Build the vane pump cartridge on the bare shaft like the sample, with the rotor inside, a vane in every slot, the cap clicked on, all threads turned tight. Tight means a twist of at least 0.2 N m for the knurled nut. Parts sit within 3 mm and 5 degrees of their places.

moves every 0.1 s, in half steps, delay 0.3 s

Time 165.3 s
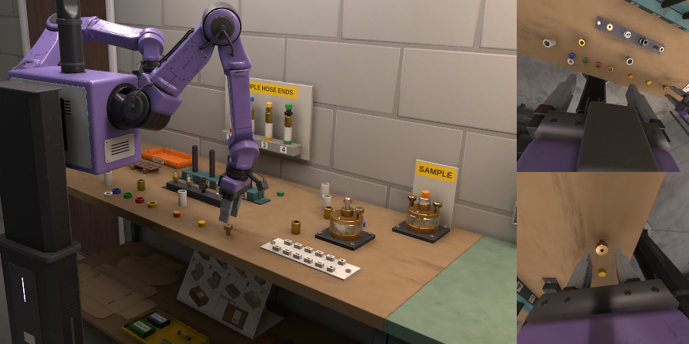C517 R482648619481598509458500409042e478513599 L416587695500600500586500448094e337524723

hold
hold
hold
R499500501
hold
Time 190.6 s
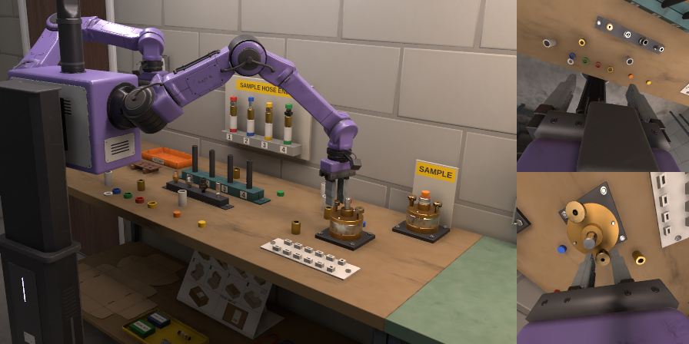C517 R559637626500600500424500435031e494532607 L416587695500600500586500448094e337524724

R500500500500340500500
R500500500500346500500
R501500501501388499500
R500500500501442499469
R500500500500522500500
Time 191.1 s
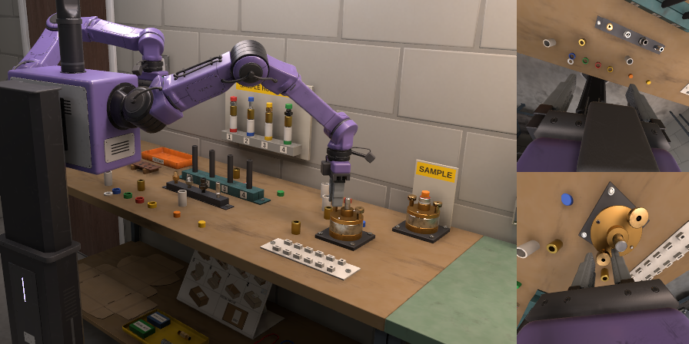C517 R559637626500600500522500402031e496536595 L416587695500600500586500448094e337524724

R499500501500586500500
R499500501500632500500
R499500501500652500500
R499500501500658500500
R499500501500660500500
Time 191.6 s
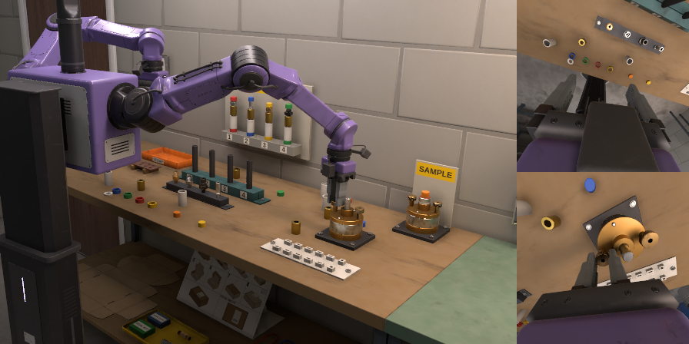C517 R559637625500600500556500417024e496538591 L416587695500600500586500448094e337524724

R499500501500662500500e488480571
R499500501500662500500
R499500501500662500500
R499500501499660501500
R499500501499660501500
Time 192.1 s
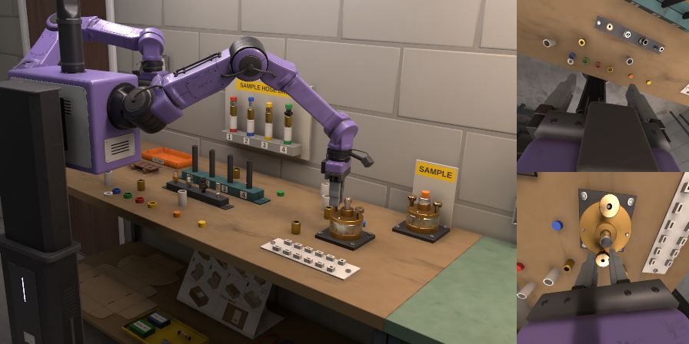C517 R559637625500600500450500413024e494533602 L416587695500600500586500448094e337524724

R500500503499660501500
R500500503499660501500
R500500503500660500500
R500500503500662500500
R500500503500662500500
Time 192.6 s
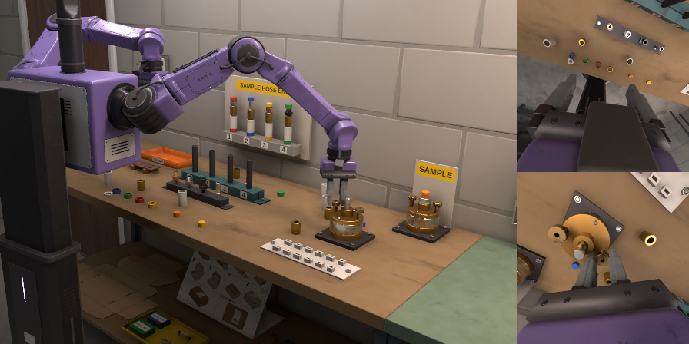C517 R559637625500600500400500505024e492531615 L416587695500600500586500448094e337524723

R500500503500660500500e487516558
R500500503500660500500
R500500503500660500500
R501500501500660500500
R501500501499660501500
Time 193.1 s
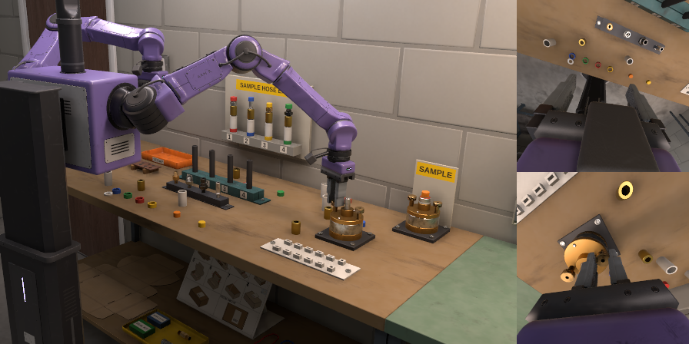C517 R559637625500600500449500586024e490533625 L416587695500600500586500448094e337524723

R501500501499660501500
R501500501500662500500
R501500501499654499500
R501500501499612499500e493516527
R500500500499566499500
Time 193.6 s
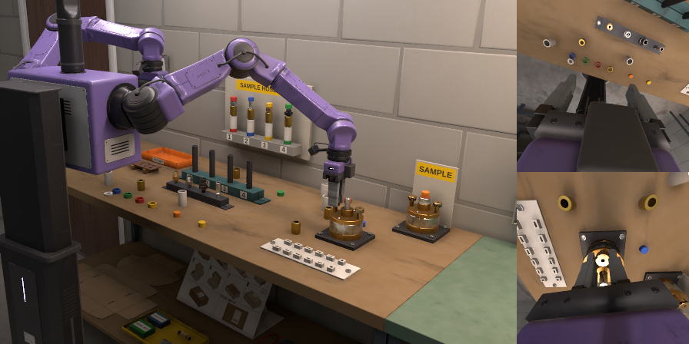C517 R559637625500600500561500579024e489536633 L416587695500600500586500448094e337524723

hold
hold
R500500500500502500500
hold
hold
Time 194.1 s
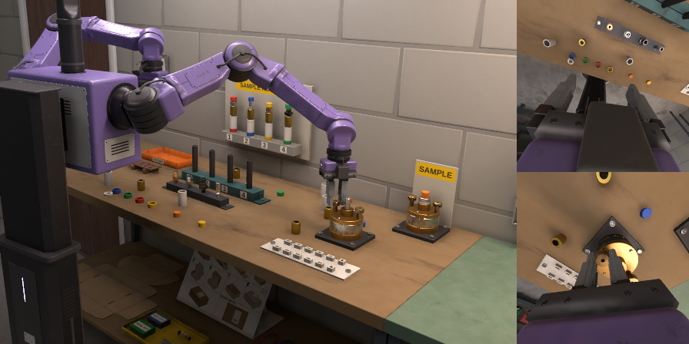C517 R559637626500600500598500521024e487539637 L416587695500600500586500448094e337524723

R500500500500454500510
R500500500500408500507
R500500500500370500500
R499498501500356500500e507484473
R500498500500352500500
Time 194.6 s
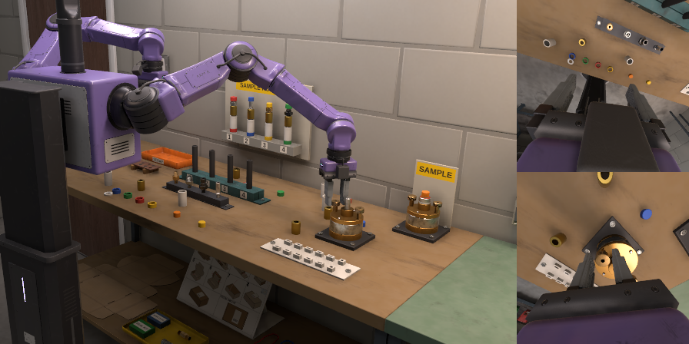C517 R559637626500600500596500529034e487539637 L416587695500600500586500448094e337524723

R499498501500350500500
R500500500500348500500
R500500500500348500500e509486466
R500500500500348500500
R500500500500350500500
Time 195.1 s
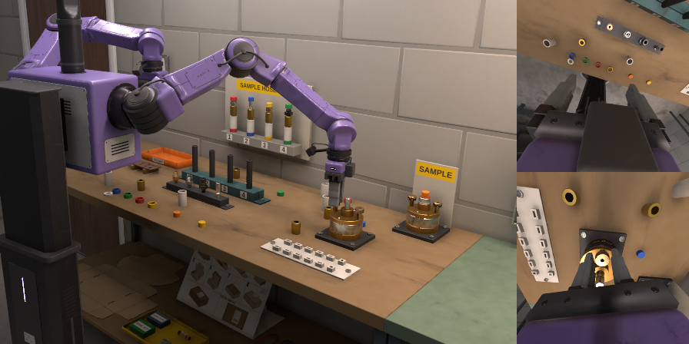C517 R559637626500600500530500595031e489535631 L416587695500600500586500448094e337524723

R499500501500350500500
R503500503500348500500
R503504500499348501500
R501500501500348500500
R499498499500350500500e509496455
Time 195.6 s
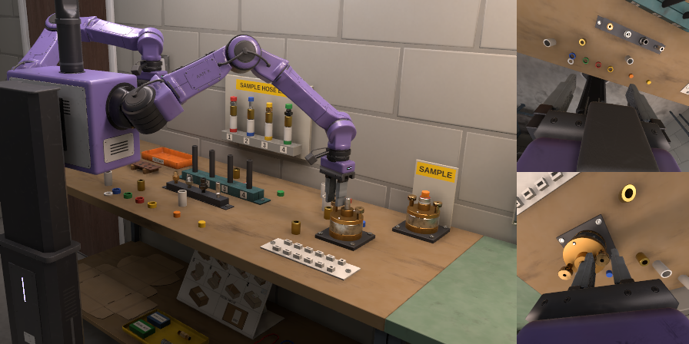C517 R558636626500600500442500582031e491533624 L415587695500600500586500448094e337524723

R501496501501350499500
R506496506500344500500
R506496509496334510500 L507502504
R500504503497340508500
R497500497499344504500
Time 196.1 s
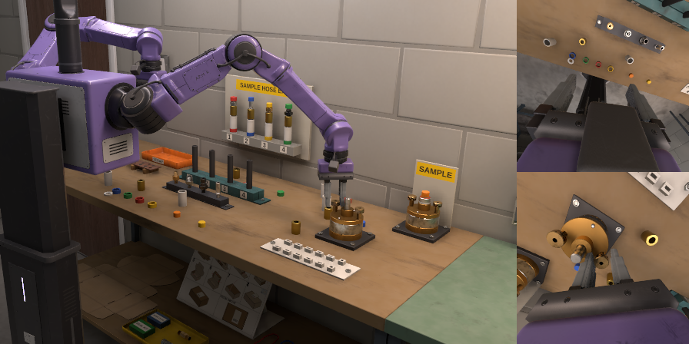C517 R558637624505600500400505499030e492531615 L415587694500600500585500448094e338524723

R497496497500346503500
R499498499500348500500
R500500503500348500500
R501502501500356500500
R500500500500394500500
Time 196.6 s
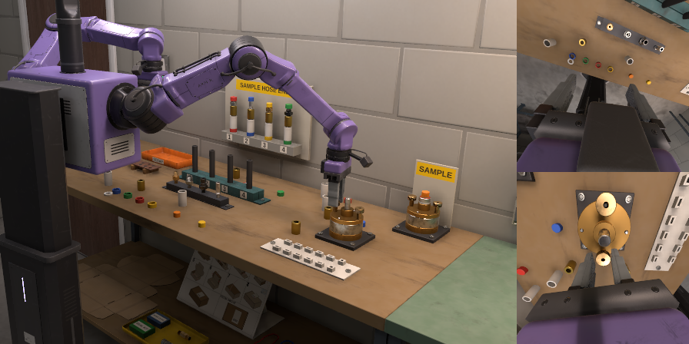C517 R558637625500600500464500407031e494533603 L416587695500600500586500448094e337524724

R499500499500448500469
R501500501500524500500
R500502503500588500500
R500502503500632500500
R501502501500654500500
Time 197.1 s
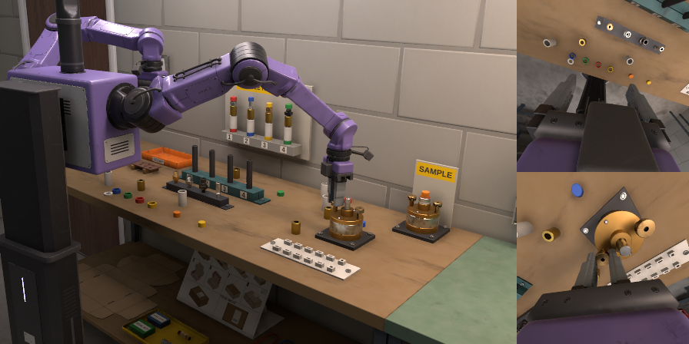C517 R559637625500600500536500407024e496536593 L416587695500600500586500448094e337524724

R501502501500662500500
R500502500500664500500e488484571
R500502500499664499500
R500500500499662499500
R500500500497662500500
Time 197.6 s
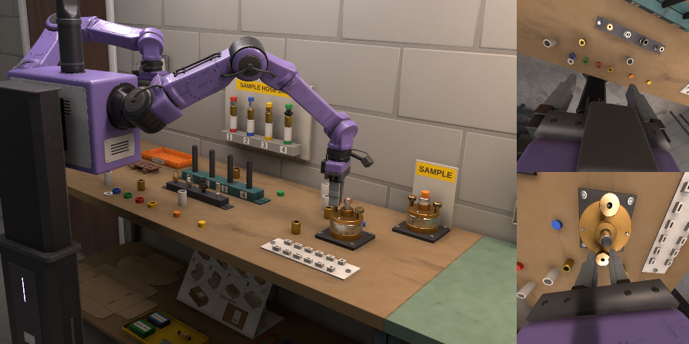C517 R559637625500600500460500408024e495533602 L416587695500600500586500448094e337524724

R500500500500662500500
R500500500500662500500
R500500500500662500500
R499500501499662501500
R499500501499664501500
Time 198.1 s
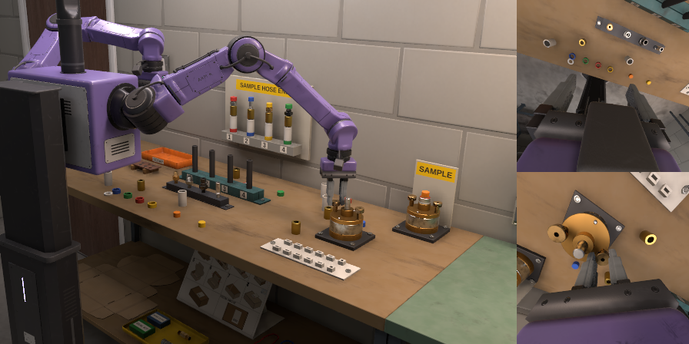C517 R559637626500600500400500505024e492531614 L416587695500600500586500448094e337524723

R499500501499662501500
R499500501500662500500e490516552
R499500501500662500500
R499500501500664500500
R499500501500666500500
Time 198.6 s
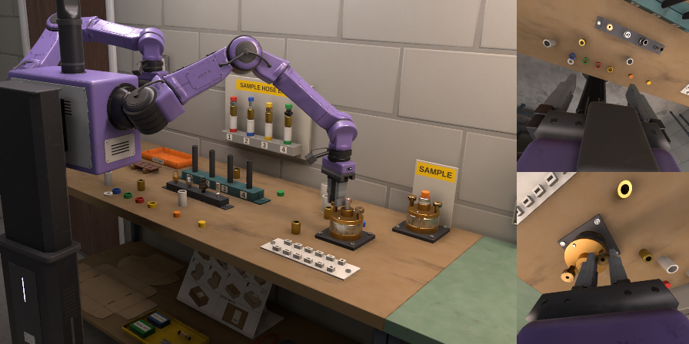C517 R559637625500600500460500591024e490533624 L416587695500600500586500448094e337524723

R501500501500666500500
R501500501499664499500e490520535
R501500501499658499500 L500500500
R499500501500616500500
hold
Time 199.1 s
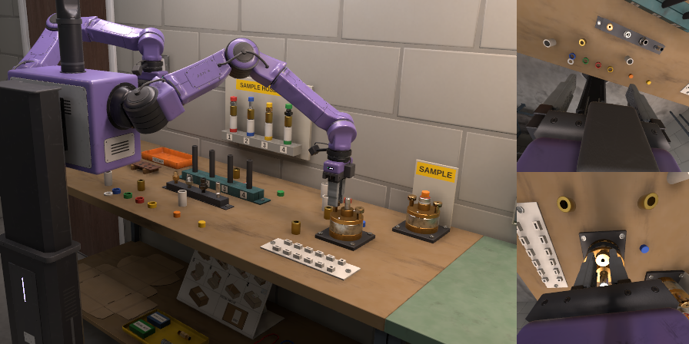C517 R559637625500600500554500584026e489536632 L416587695500600500586500448094e337524724

R500500500500530500500
hold
hold
hold
R500500500500522500500
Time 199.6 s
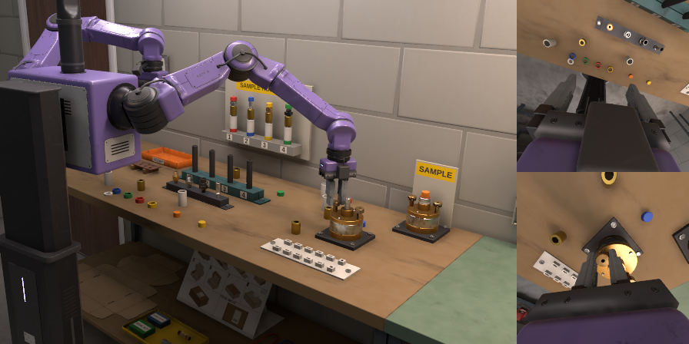C517 R559637626500600500596500528024e488538636 L416587695500600500586500448094e337524723

R500500500500540500500
R500500500500540500500
hold
hold
hold
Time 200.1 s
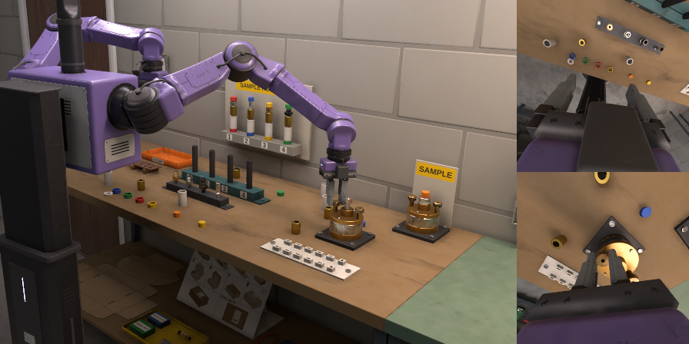C517 R559637626500600500599500516024e488539637 L416587695500600500586500448094e337524723

hold
hold
R500500500500502500510 L486488511500494500500
R500500500500502500507 L467476527500486500500
L440470550500474500500
R499494499 L416472569500464500500
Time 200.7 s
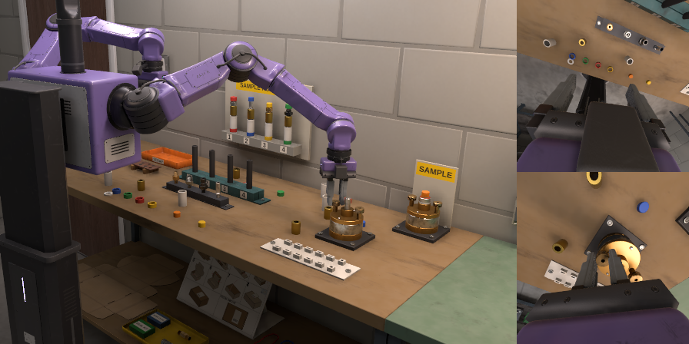C517 R559637626500600500600500509024e487539637 L416587695500600500586500448094e337524723

R497472500e491490506 L400478581500458500500
R491448503500498500500 L390482588500456500500
R462438515500486500500 L389488590500454500500
R423442531500472500500 L388492591501454501500
R389460542500458500500 L388494591500452503500
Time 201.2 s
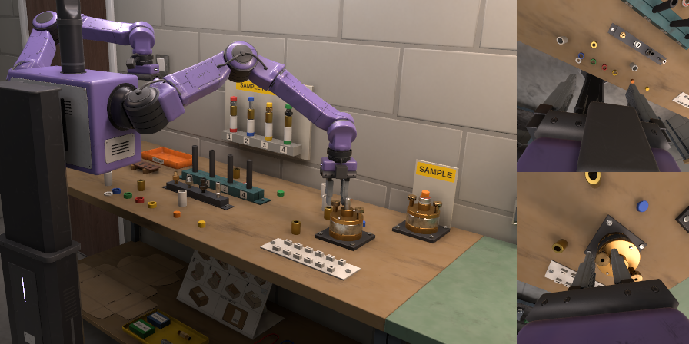C517 R559636625500600500600500508031e487538637 L405582705500600500593500463094e323524725

R367476550500450500500 L388496591500452503500
R357490551500446500500e396434537 L388500591499452501500
R361498550499448501500e402442529 L393502586501454501500
R398500536499462501500e438446494 L422502563501466501500
R440502519e483448452 L454500536
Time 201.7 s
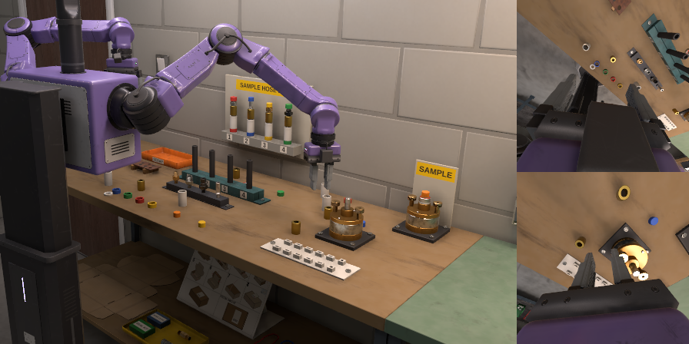C517 R545627631501600500597499526031e475526642 L384580722500600500600500494094e300530723

Re519452420
Re535460404
Re539468400
Re539478400
Re537484401
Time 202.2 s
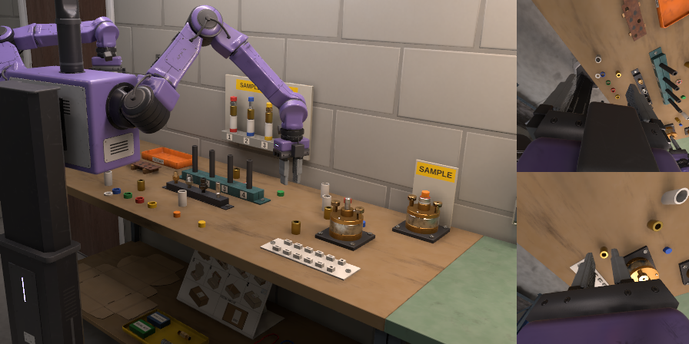C517 R526626638500600500588500548031e464515640 L369581734500600500599500515094e287536720

Re539492403
Re539500403
Re537508401
Re537516401
Re537524398
